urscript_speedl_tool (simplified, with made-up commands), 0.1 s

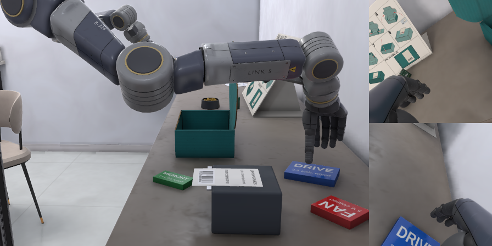R 273 279 805, 0 100 0, 47 0 88, 96, tips 15 -11 123, 21 104 125, 4 105 126, -13 105 122, -28 102 104. L -82 210 1331, 0 100 0, -99 0 -11, 96, tips 15 12 123, 21 -106 124, 4 -107 125, -13 -107 122, -28 -104 102. Base. Camera 342, 0 26 97, 100 1 0

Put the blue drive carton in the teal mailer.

right: speedl(in_tool([0.001, 0.006, 0.126, 0.00, 0.00, 0.00]), a=5)
right: rq_move(0)
right: set_thumb([0.000, 0.000, 0.000])
right: set_index([0.000, 0.000, 0.000])
right: set_middle([0.000, 0.000, 0.000])
right: set_ring([0.000, 0.000, 0.000])
right: set_little([0.000, 0.000, 0.000])
left: speedl(in_tool([0.000, 0.000, 0.000, 0.00, 0.00, 0.00]), a=5)
left: rq_move(0)
left: set_thumb([0.000, 0.000, 0.000])
left: set_index([0.000, 0.000, 0.000])
left: set_middle([0.000, 0.000, 0.000])
left: set_ring([0.000, 0.000, 0.000])
left: set_little([0.000, 0.000, 0.000])
set_base([0.000, 0.000, 0.00])
